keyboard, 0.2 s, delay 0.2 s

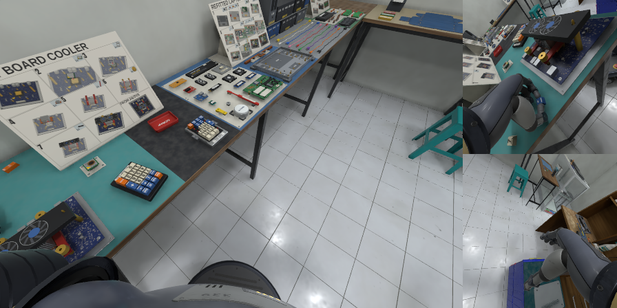R 701 330 -127, 0 100 0, 92 0 39, 96, tips 15 -12 123, 21 106 124, 4 106 125, -13 107 122, -28 104 102. L -621 488 111, 0 100 0, -86 0 -51, 5, tips 18 -32 106, 18 -60 108, 7 -43 70, -10 -40 62, -21 -39 56. Base. Camera 1337, 0 78 62, 100 0 0

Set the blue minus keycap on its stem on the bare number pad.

L> d2 r23 w3 x5 middle 0 0 -2 ring 0 -1 0 little 0 0 -1
